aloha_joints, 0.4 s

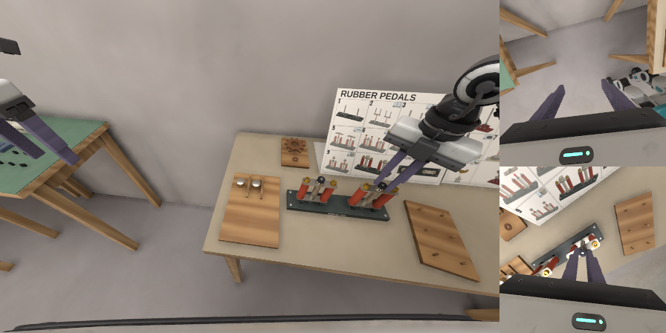R joints 88 73 -79 111 -88 98 -93, 404 -364 144, 0 0 -100, -75 -66 0, 18. L joints -35 114 41 91 109 -93 4, 433 453 229, 0 0 -100, -22 -98 0, 92. Torso joints 384. Base. Head -1 48. Camera 148 -1 501, 67 -1 -75, -2 -100 0
[-0.604, 1.988, 0.716, 1.589, 1.911, -1.627, 0.067, 0.72, 1.530, 1.276, -1.381, 1.944, -1.528, 1.716, -1.619, 0.14, 0.384, 0.000, 0.000, 0.000, -0.016, 0.842]

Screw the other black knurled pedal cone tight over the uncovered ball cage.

[-0.604, 1.990, 0.716, 1.587, 1.913, -1.627, 0.067, 0.72, 1.504, 1.277, -1.358, 1.942, -1.534, 1.718, -0.744, 0.00, 0.383, 0.000, 0.000, 0.000, -0.016, 0.842]
